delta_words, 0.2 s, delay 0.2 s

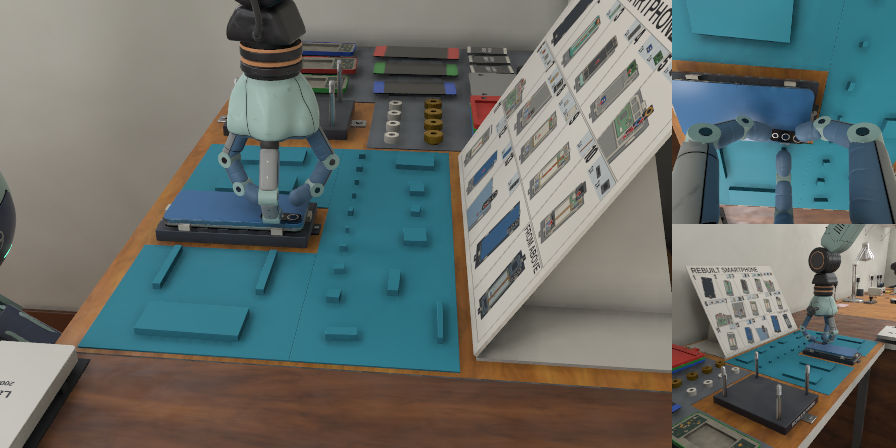R -64 367 717, -1 100 0, 85 1 -53, 30, tips 0 -23 132, 20 11 132, -20 11 133. Base. Camera 399, 0 47 88, 100 0 0

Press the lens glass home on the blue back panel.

R right 1 near 2 close 27t500509500i491495500m510495499 B500500500
